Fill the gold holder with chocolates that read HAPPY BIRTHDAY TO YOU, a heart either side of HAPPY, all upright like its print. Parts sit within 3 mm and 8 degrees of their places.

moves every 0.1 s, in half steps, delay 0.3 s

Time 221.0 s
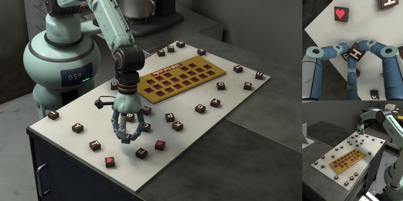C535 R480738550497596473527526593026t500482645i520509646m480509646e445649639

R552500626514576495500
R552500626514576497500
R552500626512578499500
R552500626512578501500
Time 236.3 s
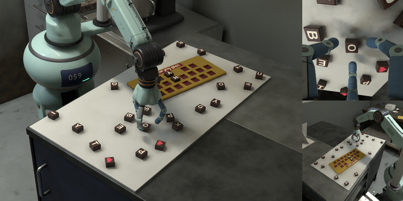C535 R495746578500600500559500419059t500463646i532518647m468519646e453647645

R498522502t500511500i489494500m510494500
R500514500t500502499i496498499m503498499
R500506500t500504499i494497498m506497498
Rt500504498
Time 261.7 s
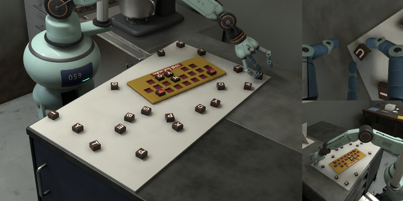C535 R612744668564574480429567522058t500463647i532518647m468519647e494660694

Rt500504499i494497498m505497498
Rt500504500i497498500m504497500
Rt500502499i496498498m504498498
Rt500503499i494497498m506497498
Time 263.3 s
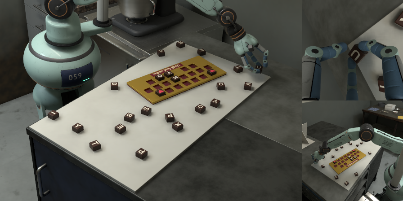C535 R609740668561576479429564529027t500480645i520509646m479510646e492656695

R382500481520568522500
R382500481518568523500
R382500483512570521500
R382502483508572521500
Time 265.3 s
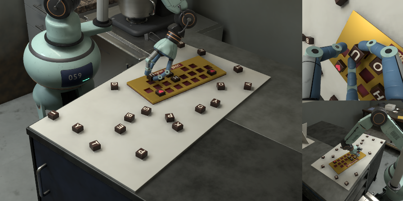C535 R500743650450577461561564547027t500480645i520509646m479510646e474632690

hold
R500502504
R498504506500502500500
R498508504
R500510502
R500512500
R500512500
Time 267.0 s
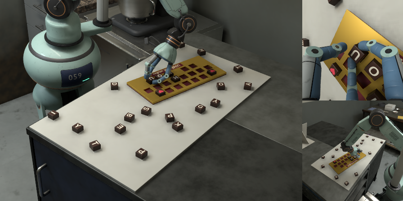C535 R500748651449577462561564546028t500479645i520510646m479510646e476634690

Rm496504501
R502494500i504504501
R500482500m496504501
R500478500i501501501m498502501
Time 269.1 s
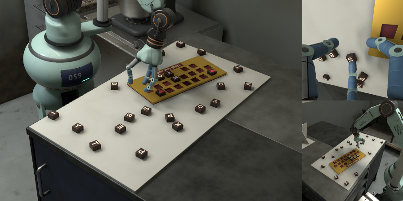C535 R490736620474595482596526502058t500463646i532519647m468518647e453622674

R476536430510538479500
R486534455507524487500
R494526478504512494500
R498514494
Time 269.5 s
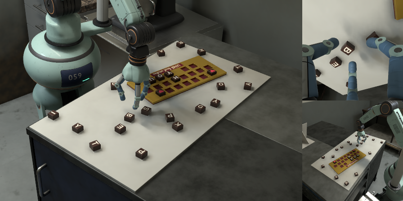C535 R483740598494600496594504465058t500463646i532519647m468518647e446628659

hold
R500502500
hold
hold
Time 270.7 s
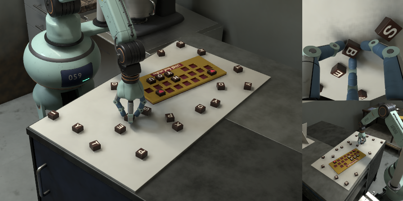C535 R482750592500600500589500454034t500475646i522513647m478512647e446635651

Ri494497498
hold
R500498500
R500486500
R502470502
R511454513500502500500
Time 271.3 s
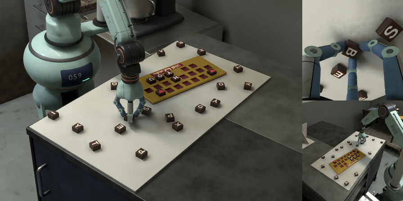C535 R481750592500600500589500454031t500476646i520512646m480511646e446635651

R524448528500504500500
R544458551500508500500
R564474573500510500500
R577488588500512500500
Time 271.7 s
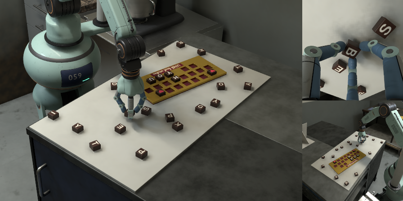C535 R482745593500600500589500454031t500476646i520512646m480511646e445632654

R582496592500514500500
R584500596502514500500
R584498594502512500500
R584498596502512500500
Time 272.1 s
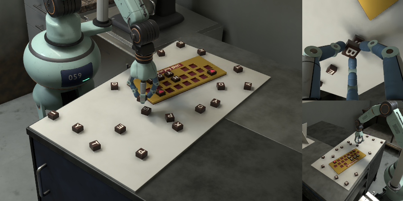C535 R495738607500600500585500448031t500476646i520512646m480511646e449626663

R584500596500514498500
R584500596500514498500
R584500596502514500500
R586500595502514500500
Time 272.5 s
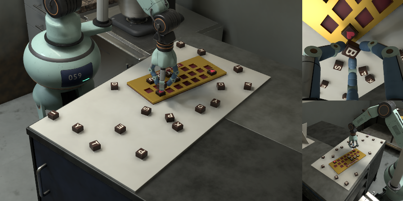C535 R513738628500600500580500440031t500476646i520512646m480511646e457625672

R586500595502512500500
R584500594502512498500
R582502594500514498500
R582506592500514498500
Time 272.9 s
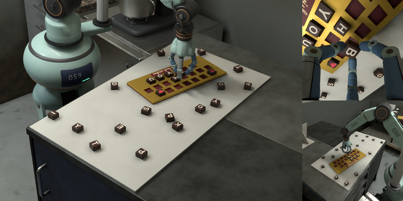C535 R532738649500600500573500431031t500476646i520512646m480511646e466628681

R579512588502512500500
R564522573502510500500
R546528552500508498500
R526526530
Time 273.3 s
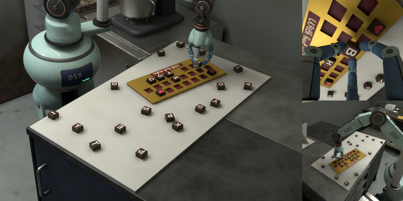C535 R550738670500600500565500424031t500476646i520512646m480511646e476633690

R511518513
hold
hold
hold
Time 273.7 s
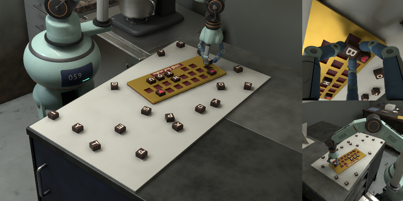C535 R560744682500600500561500421031t500476646i520512646m480511646e484641695

hold
R500504496
R500510496502502498500
R500514496
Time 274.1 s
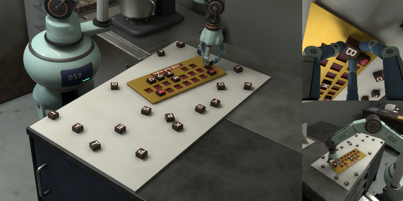C535 R561744683501600501561500421031t500476646i520512646m480511646e484641695

R500516498
R500516500
R500512500
R500506500
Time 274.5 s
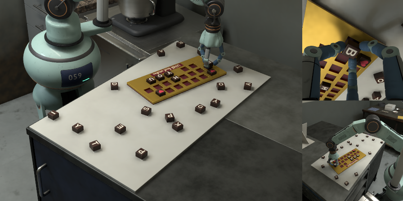C535 R561747682502600501560500420031t500476646i520512646m480511646e484642695

Rm506499498
hold
hold
Rt500502499i497499499m503499499
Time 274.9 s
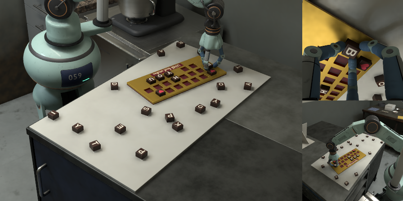C535 R561749682502600501560500420031t500476646i520512646m480511646e485643695

Rt500499500i499500500m500499500
Rt500498500i502501500m498501500
Rt500496500i503502500m496502500
hold
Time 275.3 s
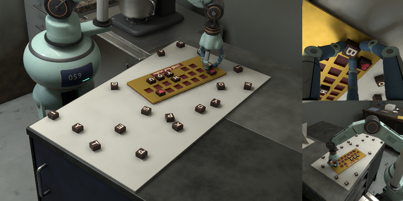C535 R561749682502600501560500420031t500476646i521512646m480512646e485643695

hold
hold
hold
hold
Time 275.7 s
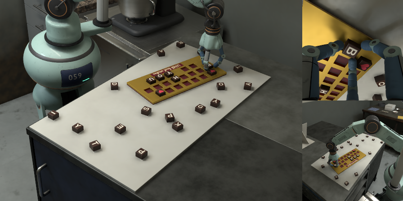C535 R561749682502600501560500420038t500472646i523514646m477513646e485643695

R500498500
R500490500
R500476500i501500500
R500474500t500499500m499501500
R500484500i501501500
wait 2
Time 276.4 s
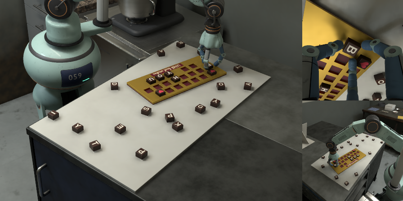C535 R561746682502600501560500420039t500472646i524514646m476514646e484642695

R506492500500498500500t500493500i506503500m494503500
R518484501502494496500t500492500i507504500m493504500
R546476500505484488500
R574474500509474481500
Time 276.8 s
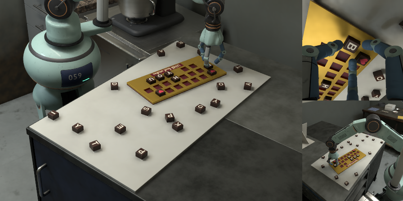C535 R561744682502600501560500420041t500471646i525514646m475514646e484641695

R600484498508466475500
R610500499508464471500
R598518498508468473500
R572530498504476478500
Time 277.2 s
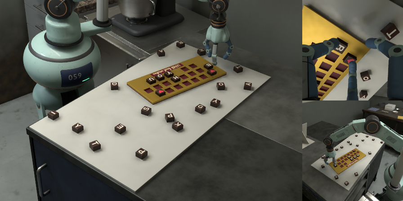C535 R570740682509599505569497428056t500464646i531518646m469518646e485644694

R544528498503486484500
R520520498
R506510500
hold
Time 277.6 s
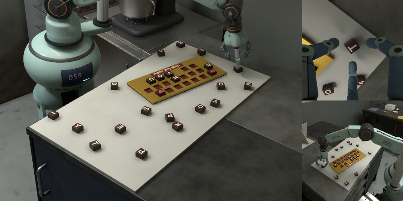C535 R591742682524596514583487445057t500463646i532518646m469518646e493660692

hold
hold
R500514500t500505500i495497500m504497500
R500526500t500511500i490494500m510494500
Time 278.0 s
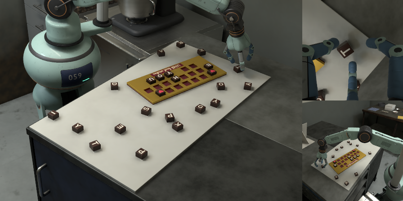C535 R593745682527595515583485447057t500463646i532518646m468518646e494663691

R500524498t500511500i490494500
R500514498t500511500i490494500m510495500
Rt500502499i496498499m503499499
Rt500504499i494497498m505497498
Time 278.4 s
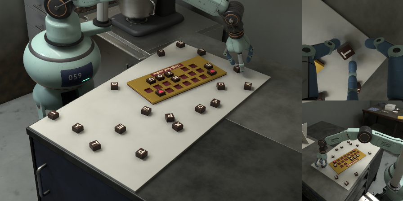C535 R593748682527595515583485447049t500468646i528516647m472516646e495664691

Rm504497498
Rt500505499i496497499m504496499
hold
hold
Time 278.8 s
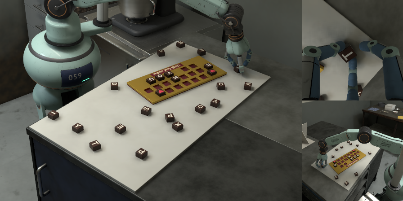C535 R593749682527595515583485447031t500476646i519511646m479513646e495664691

R500486500500498500500m504496498
R498468500
R490450501498490500500
R478444502494478502500
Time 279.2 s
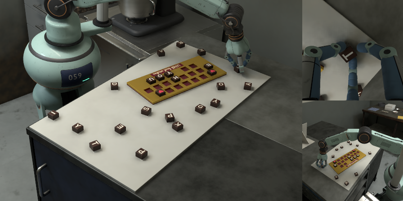C535 R593749682527595515583485447027t500477646i516509645m480512646e495664691

R458454503493458507500
R440472507491442509500
R428488506493428509500
R422496506495422510500
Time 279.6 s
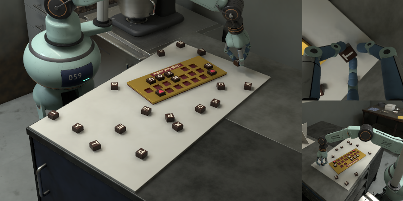C535 R591740682526595515587484454026t500477646i515508645m481512646e493659691

R420500506497420510500
R418500507501418510500i499500500m503495499
R418500507505418508500
R418500507507418507500
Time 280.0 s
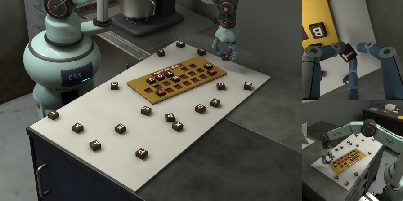C535 R576737683511598519599488503026t500477646i515508645m481512646e488650691

R420506506511422507500
R426514506513426507500
R440522505512440505500
R456530503510456505500
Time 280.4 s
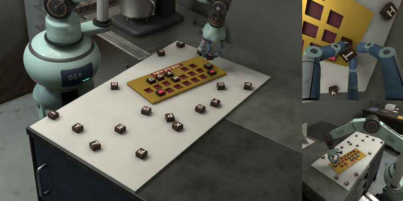C535 R558736685493597521580493559026t500477646i515508645m480512646e484643691

R474526502506474504500
R490518501504490502500
hold
hold
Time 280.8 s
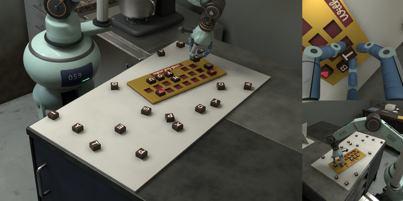C535 R545741686479595523547489588026t500477646i515508645m480512646e482641690

R500500500
hold
hold
R502504502498500496500
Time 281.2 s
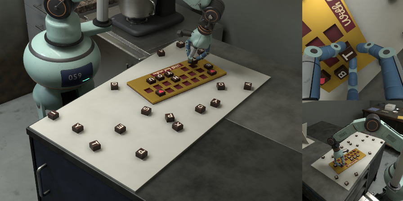C535 R543743686478594524543487589026t500477646i515508645m480512646e483642690

R502508502497500492500
R502514502497500492500
R502518500t500504499m503494498
R502518500500500498500
R502514500
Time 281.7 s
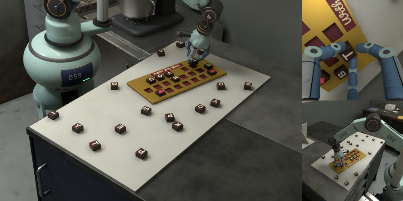C535 R544745687481595523542487590026t500477646i515508645m480512646e482641690

hold
R498502500
hold
R500500500
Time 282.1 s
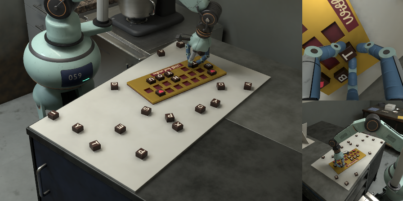C535 R544748687482596523542487590026t500477646i515508645m480512646e483642690

Rt500503499m502496499
Rt500501500m501499500
Rt500499500i501501500m499501500
Rt500497500i503502500m497502500
Rt500495500i505503500m496502500
hold
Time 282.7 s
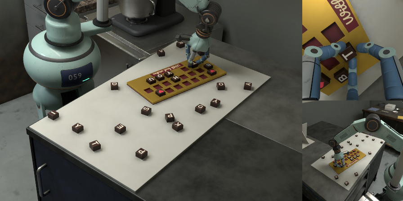C535 R544748687482596523542487590026t500477646i515508645m480512646e483642690

Rm497501500
Rt500497500m497501500
R500500500m497501500
R500488500
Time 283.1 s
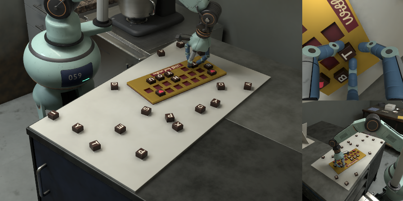C535 R544748687482596523542487590034t500473646i518511645m477514646e483642690

R500476500
R500480500t500501500i503502501m501500500
Ri504502501
hold
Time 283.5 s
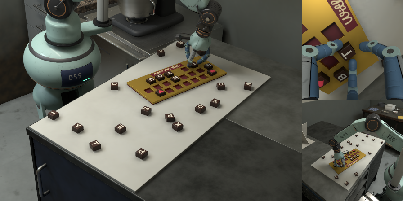C535 R544746687482596523542487590038t500470646i519511645m474515646e483641690

Ri503502501
Rt500493500i508504501m494503500
R502492504500496498500t500491501i509505501m493504501
R505484512500490496500t500493500
R510474529497478490500m496502500
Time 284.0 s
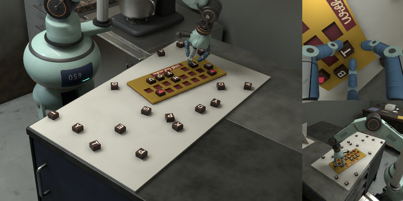C535 R544745687482596523542487590040t500472646i523513646m475515646e482640690

R518468549495462484500t500499500
R525476566492448481500
R530488576490438477500
R532504580488434479500
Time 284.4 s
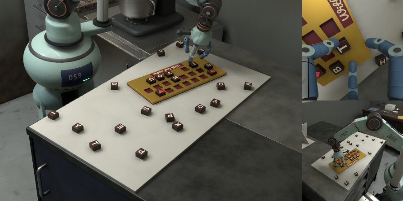C535 R545741689484597520534486593056t500464647i531518647m469518647e481638693

R530516578488434481500
R525528564489448485500
R520534547491462489500
R510530525496478494500
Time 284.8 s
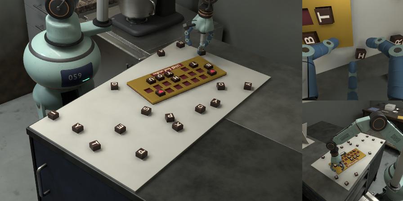C535 R551738705493599508489491599058t500463647i532518647m468519646e480634704

R503520510498490498500
R500508504
R500502500
hold
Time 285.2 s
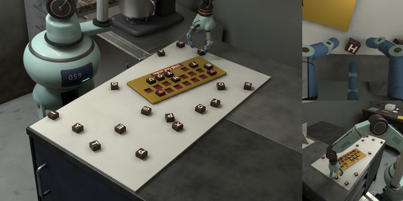C535 R556745715500600500459500591058t500463647i532518647m468519646e482636711

hold
R502512502t500506500i495497500m505497500
R502524506t500512500i489494500m510494500
R502522506t500513500m510494500
